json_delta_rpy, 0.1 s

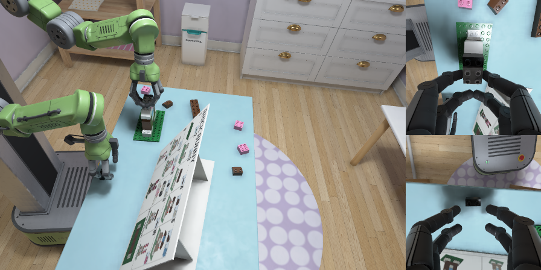R 316 -248 773, 0 0 -100, 8 100 0, 42, tips 18 -29 147, 18 29 147, -18 29 146, -18 -29 146. L 432 -41 854, -3 -19 -98, 99 -11 -1, 26, tips 18 19 147, 18 -22 147, -18 -6 142, -18 7 142. Base. Camera 529 -751 1498, 10 65 -75, 99 -7 7

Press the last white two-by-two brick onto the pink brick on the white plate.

{"left": {"position": {"x": 0.0, "y": 0.6, "z": -4.3}, "rotation": {"roll": -0.1, "pitch": -0.2, "yaw": 0.0}, "grip": 0.08}}
